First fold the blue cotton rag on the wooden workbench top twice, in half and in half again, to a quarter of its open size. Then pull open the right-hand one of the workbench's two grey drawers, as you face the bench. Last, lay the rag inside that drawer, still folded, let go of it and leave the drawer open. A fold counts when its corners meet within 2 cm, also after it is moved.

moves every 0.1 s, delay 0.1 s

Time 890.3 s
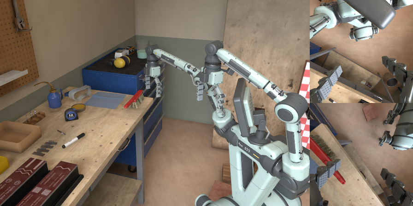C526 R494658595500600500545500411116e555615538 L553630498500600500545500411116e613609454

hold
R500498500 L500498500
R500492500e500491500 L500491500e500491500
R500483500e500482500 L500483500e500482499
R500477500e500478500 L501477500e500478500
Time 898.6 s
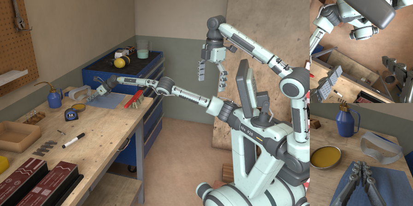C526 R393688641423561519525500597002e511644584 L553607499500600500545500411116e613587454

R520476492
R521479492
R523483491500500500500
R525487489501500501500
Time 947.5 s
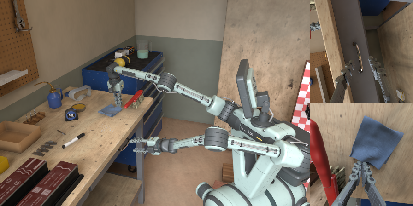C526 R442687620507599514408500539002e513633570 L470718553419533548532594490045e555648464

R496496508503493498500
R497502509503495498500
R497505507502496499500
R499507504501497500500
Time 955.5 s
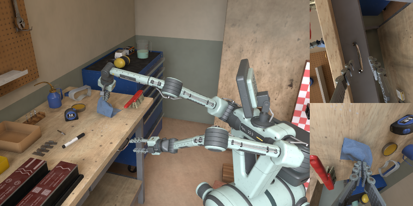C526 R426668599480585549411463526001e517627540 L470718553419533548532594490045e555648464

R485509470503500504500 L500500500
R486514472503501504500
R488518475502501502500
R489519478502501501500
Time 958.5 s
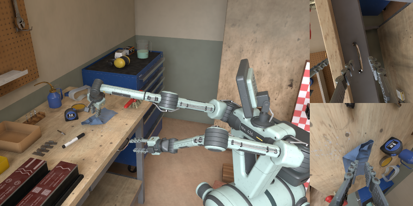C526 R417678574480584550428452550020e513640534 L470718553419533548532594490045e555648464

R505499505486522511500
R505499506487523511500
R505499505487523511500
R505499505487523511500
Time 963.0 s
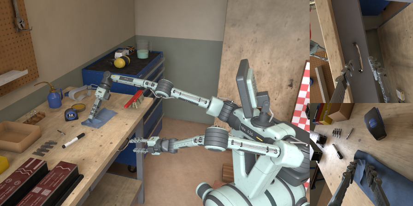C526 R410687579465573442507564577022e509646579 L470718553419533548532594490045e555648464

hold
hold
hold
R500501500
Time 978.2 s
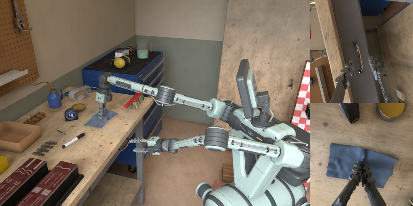C526 R421690587481598508538499592002e510640547 L470718553419533548532594490045e555648464

hold
hold
R499502500
R500493501
R500482502
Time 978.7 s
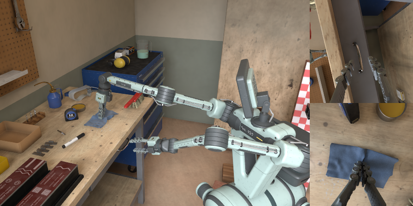C526 R421690587481598508538499592002e510640547 L470718553419533548532594490045e555648464

R501470504501499501500
R503463507501499502500
R504459511501499503500
R506459514501499504500
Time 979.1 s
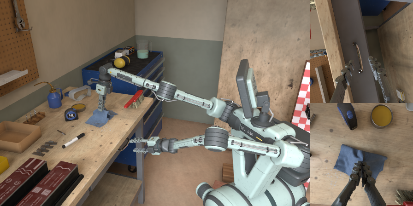C526 R422676589479597509537499593002e511635551 L470718553419533548532594490045e555648464

R507463518501499504500
R508466522501499504500
R508473526501499502500
R508479526
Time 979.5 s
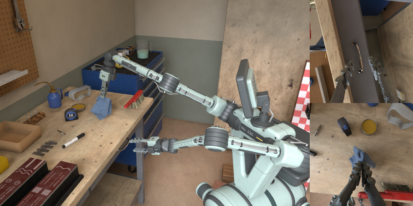C526 R425660598473596510536500593002e515628556 L470718553419533548532594490045e555648464

R507486523
R505491518
R503495509
hold
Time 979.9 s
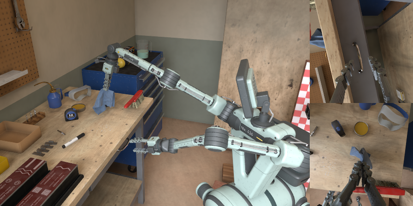C526 R428654607473596510535500594002e516625565 L470718553419533548532594490045e555648464

hold
hold
hold
hold
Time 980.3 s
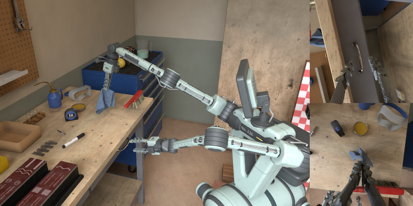C526 R428654607473596511535500594002e516625565 L470718553419533548532594490045e555648464

hold
hold
hold
R500500500
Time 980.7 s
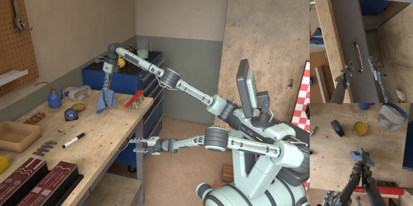C526 R428654607473596511535499594002e516625565 L470718553419533548532594490045e555648464

hold
hold
hold
hold
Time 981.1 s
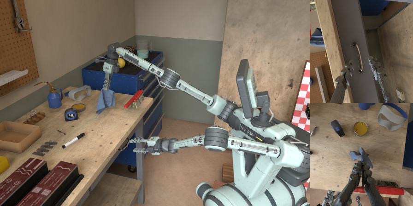C526 R428654607473596511535499594002e516625565 L470718553419533548532594490045e555648464

hold
hold
hold
hold
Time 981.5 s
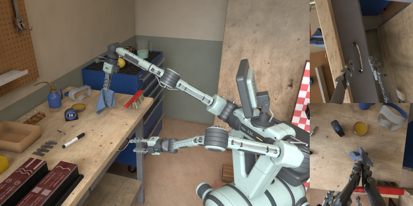C526 R428654607473596511535499594002e516625565 L470718553419533548532594490045e555648464

hold
hold
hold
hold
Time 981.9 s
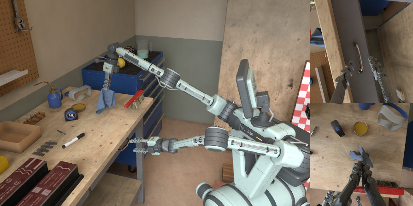C526 R428654607473596511535499594002e516625565 L470718553419533548532594490045e555648464

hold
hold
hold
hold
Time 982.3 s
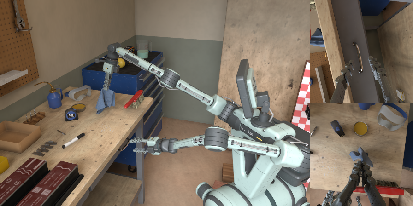C526 R428654607473596511535499594002e516625565 L470718553419533548532594490045e555648464

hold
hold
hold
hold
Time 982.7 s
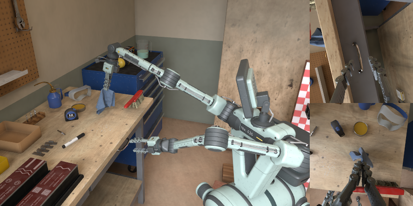C526 R428654607473596511535499594002e516625565 L470718553419533548532594490045e555648464

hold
R501496496501495500500
R502492490502490499500
R503487484503485499500
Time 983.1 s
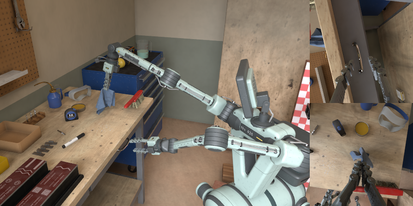C526 R428653606473596510530499595002e516625565 L470718553419533548532594490045e555648464

R503484480503480498500
R503485477504478498500
R502489476505478498500
R501493475506478498500
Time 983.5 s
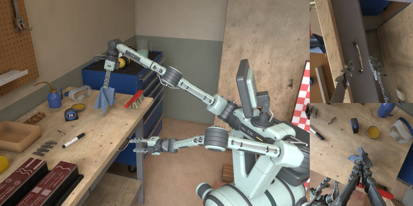C526 R429647597473596508501492600002e518622562 L470718553419533548532594490045e555648464

R500496477506478498500
R499499478506478498500
R499501477507478498500e504495484
R498501477507478498500
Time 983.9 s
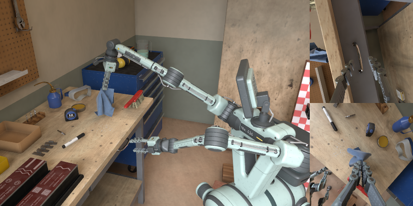C526 R429646586473596508467483593002e519620555 L470718553419533548532594490045e555648464

R499500477507478498500
R499501478507479498500
R499501478507479499500
R499501478506478499500
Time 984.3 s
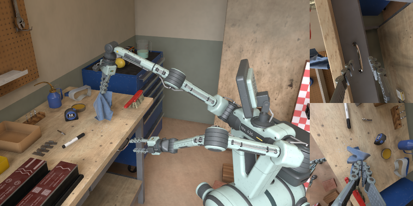C526 R429646576473596509438475575002e521619548 L470718553419533548532594490045e555648464

R499500477506478498500
R498501478507478498500
R498502479507479498500
R499502481506482499500
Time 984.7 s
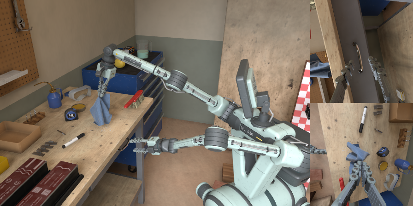C526 R428646566472595510417471547002e522619542 L470718553419533548532594490045e555648464

R500503485504486499500
R501507490502491498500
R501512497500495497500
R502514505499497497500
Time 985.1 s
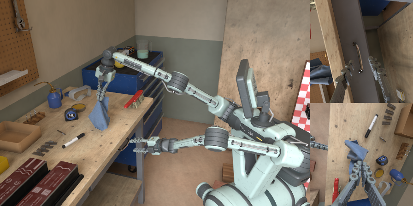C526 R428649561472596510409471529002e523619537 L470718553419533548532594490045e555648464

R504513514498499497500
R506512520498500496500
R506512524499500496500
R506513525499500496500
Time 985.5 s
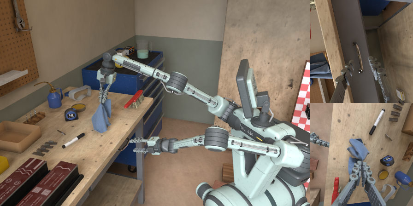C526 R430655567477597507407476528002e522620539 L470718553419533548532594490045e555648464

R506512525499500496500
R506513524499500496500
R505513522499500496500
R504512520499500496500
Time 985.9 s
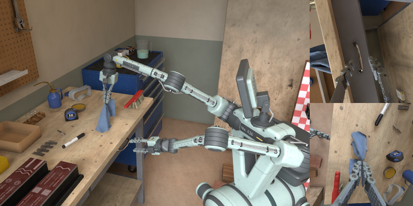C526 R433660578483598505406482528002e520621544 L470718553419533548532594490045e555648464

R504510516499500496500
R502506508
R500501502
R500499500
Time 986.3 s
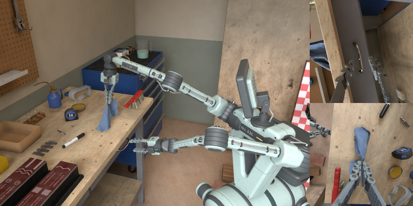C526 R434664584488599504405487528002e518623549 L470718553419533548532594490045e555648464

hold
hold
hold
hold
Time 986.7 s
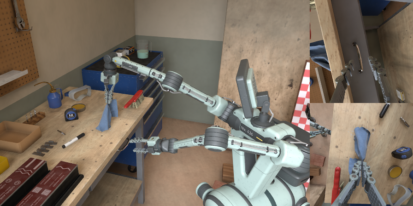C526 R434664584487599504405487528002e518623549 L470718553419533548532594490045e555648464

hold
hold
hold
hold
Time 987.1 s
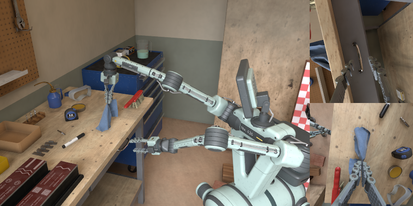C526 R434664584487599504405487528002e518623549 L470718553419533548532594490045e555648464

hold
hold
hold
hold
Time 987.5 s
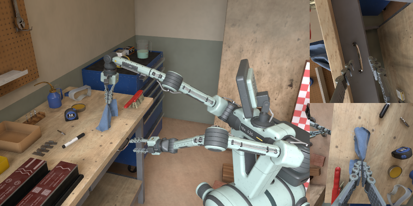C526 R434664584487599504405487528002e518623549 L470718553419533548532594490045e555648464

hold
hold
hold
hold
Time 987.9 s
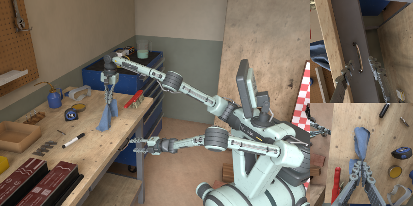C526 R434664584487599504405487528002e518623549 L470718553419533548532594490045e555648464

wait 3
R499492496500504502500 L505495496503498499485e500501490
R497483492501508503500 L510488492507495497500e500503478
R496474487501512504500 L516480486511492495500e501505466
R495470485501515506500 L519476483514491494500e503504462
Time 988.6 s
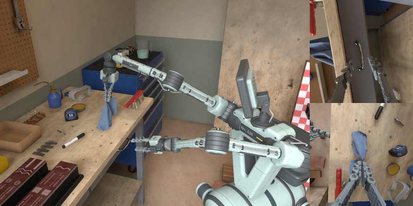C526 R433659581485599506408484535002e519622548 L473714551418532546536593498045e555648459

R495470482500517506500 L517475482516491494500e504503467
R496474479499517505500 L512474483518490494500
R497482480498519505500 L506477486519491493500
R498488480495520504500 L502480487519492493500
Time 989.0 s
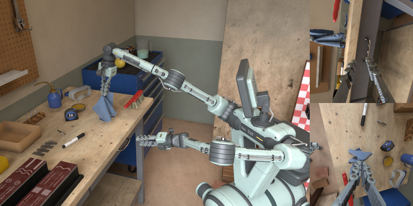C526 R431647573479597511422477558002e520620547 L480703543414530542543586527030e557649445

R498492479494521504500 L500480487519491494500
R498495481494521504500 L499480489519491494500
R499496479493521504500 L499481489519492494500
R500496478493521505500 L498481487519492494500
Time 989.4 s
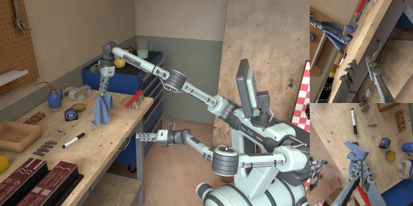C526 R430643564476597509446479581002e521620544 L480694538412527539545570556030e559653437

R500497479494522505500 L498481487519492494500
R499497478494522504500 L496481487519491494500
R500498479493521504500 L494482488519491494500
R501499479493521504500 L492483488519491495500
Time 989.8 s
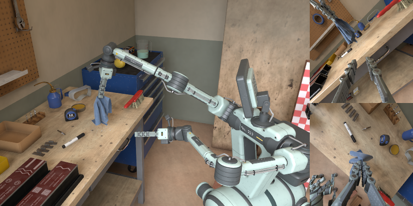C526 R430642554473596509477485596002e523619537 L479686532409525535542545578030e560658431

R503499480494519503500 L491483487519491496500
R505501482495517502500 L489485488519491496500
R507504482496514500500 L489486489518491496500
R510507480496511497500 L490488490516492497500
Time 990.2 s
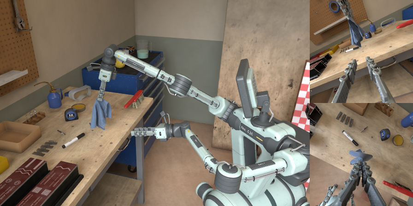C526 R432642546471595508505493600002e526619530 L475679526407522529533517593030e560664429

R513509481496510495500 L492491493512494498500
R514511483496510495500 L494495495508496498500
R513510486497508496500 L498497498504498499500
R511508489497506497500
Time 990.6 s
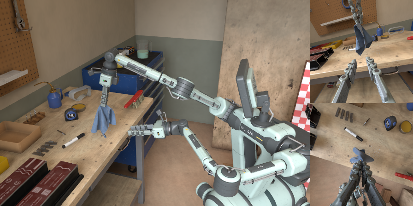C526 R438646538478597507520498598002e528621524 L472675523405521524525500597030e560668429

R506504494498504498500
hold
hold
hold
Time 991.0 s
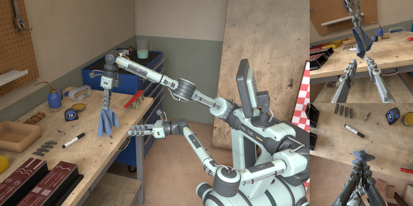C526 R440648535480598506525500597002e529621521 L472675524405521524525500597030e560668429

hold
hold
hold
hold
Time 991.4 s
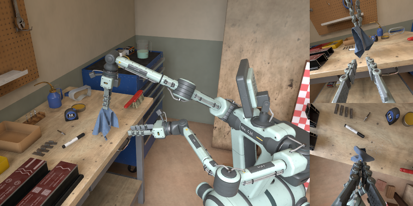C526 R440648535480598505525500597002e529621521 L472675524405521524525500597030e560668429

hold
hold
hold
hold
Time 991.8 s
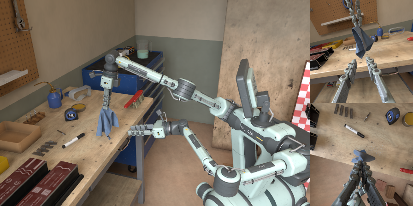C526 R440648535480598505525500597002e529621521 L472675524405521524525500597030e560668429

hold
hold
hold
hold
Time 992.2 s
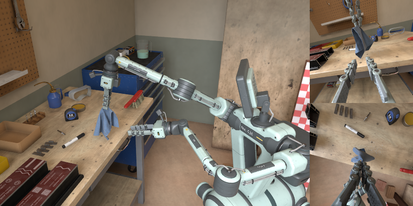C526 R440648535480598505525500597002e529621521 L472675524405521524525500597030e560668429

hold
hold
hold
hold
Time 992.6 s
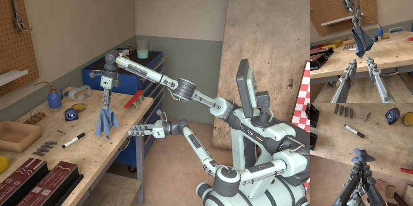C526 R440648536480598505525500597002e529621521 L472675524405521524525500597030e560668429

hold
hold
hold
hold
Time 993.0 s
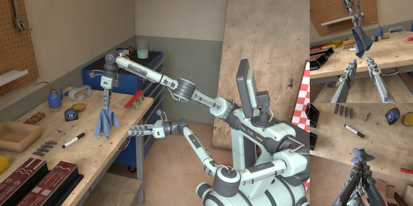C526 R440648535480598505525500597002e529621521 L472675524405521524525500597030e560668429

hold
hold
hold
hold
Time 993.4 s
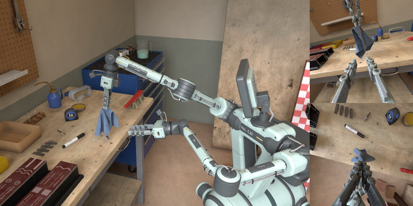C526 R440648535480598505525500597002e529621521 L472675524405521524525500597030e560668429

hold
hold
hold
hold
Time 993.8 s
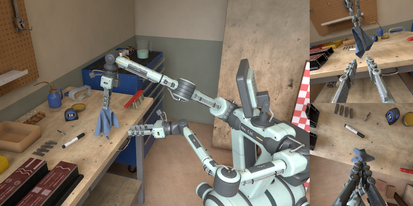C526 R440648535480598505525500597002e529621521 L472675524405521524525500597030e560668429

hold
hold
R500500499501496500500 L498499500501501500500
R500500498502491500500 L496498500501503501500
R499499497503487500500 L494498499500504501500
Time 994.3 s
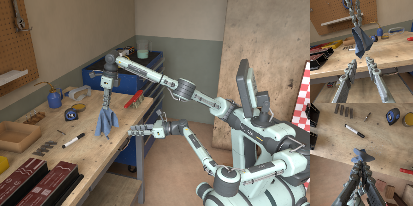C526 R440648535480598506523499597002e529621521 L471675524405521525525500597030e560668429

R498498496503483500500 L493497499500504501500
R498498496504480500500 L493497499500504501500
R498499496504479500500e502496503 L493497499500505500500
R498499495504479500500 L493497498500505500500
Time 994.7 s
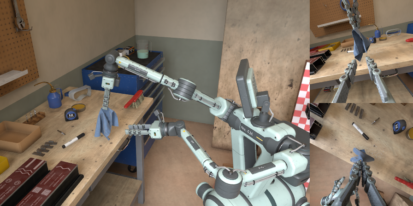C526 R439647534479598505498494600002e530621521 L469674523407519531531500595030e561668427

R498498496504479500500 L493496499501505501500
R498498495504479500500 L493497500501505501500
R498499495504480500500 L492497499500504501500
R498499496504481500500 L493497499500504501500
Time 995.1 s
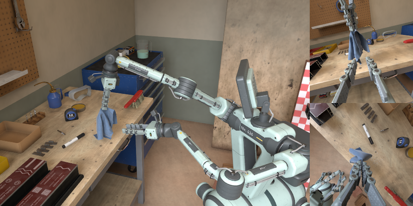C526 R438647532477597504466488593002e530620522 L465672523409519538539500592030e562668425

R498499496503482500500 L494497499500504501500
R498499497503486500500 L496498499500503501500
R499499498502491500500 L497499499500502500500
hold
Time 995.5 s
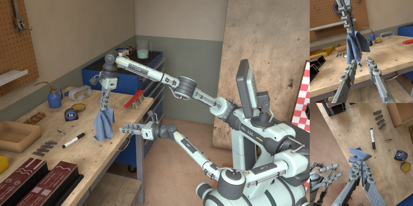C526 R437646530476597504443483580002e530619522 L463671523411517543544500590030e562666424

R500500500500499500500
L500500500
hold
hold
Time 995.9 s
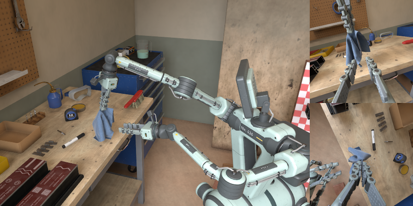C526 R437646530476597503440482578002e530619522 L462671522412518544544500590030e562666424

hold
hold
hold
hold
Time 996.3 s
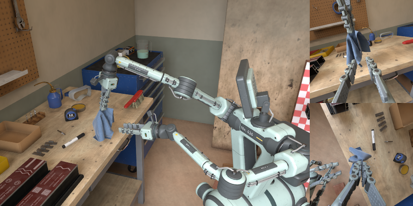C526 R437646530476597503440483578002e530619522 L462671522412518544544500590030e562666424

hold
hold
hold
hold
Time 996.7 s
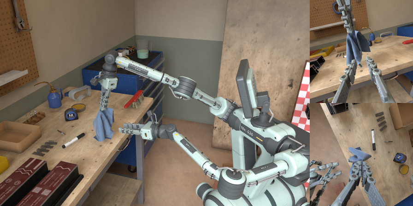C526 R437646530476597503440483578002e530619522 L462671522412518544544500590030e562666424

hold
hold
hold
hold
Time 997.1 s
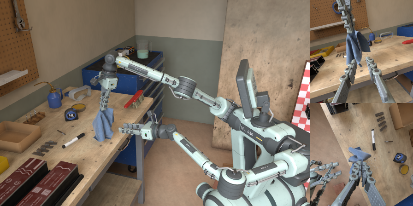C526 R437646530476597503440483578002e530619522 L462671522412518544544500590030e562666424

hold
hold
hold
hold
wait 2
